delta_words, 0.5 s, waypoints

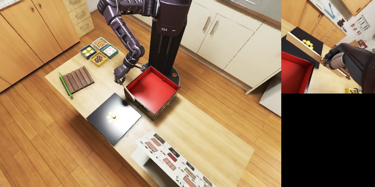R -95 716 444, -7 100 -6, -84 -10 -53, 0, tips 12 33 105, 20 46 106, 6 47 105, -8 34 50, -18 34 45. Base. Camera 879, 1 89 46, 100 -2 0

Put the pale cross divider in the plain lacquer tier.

R right 119 up 17 away 2 tipaway 1 close 1t501508498i499497499m500497499r500501499l500499500 B500500500
